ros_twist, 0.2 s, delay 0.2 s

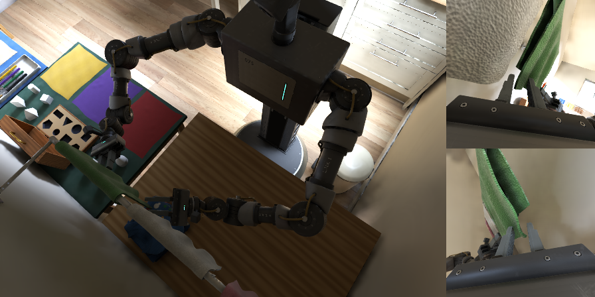R 678 -255 1139, 58 72 38, 81 -51 -27, 27. L 681 -52 1146, 57 -73 39, -82 -50 27, 27. Base. Camera 618 267 1949, -25 -28 -93, -60 79 -8

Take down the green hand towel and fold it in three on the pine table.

right_twist: {linear: {x: 0.000, y: 0.000, z: -0.001}, angular: {x: 0.00, y: 0.00, z: 0.00}}
right_gripper: {position: 0.017}
left_twist: {linear: {x: 0.000, y: -0.001, z: 0.000}, angular: {x: 0.00, y: 0.00, z: 0.00}}
left_gripper: {position: 0.016}
cmd_vel: {linear: {x: 0.000, y: 0.000}, angular: {z: 0.00}}
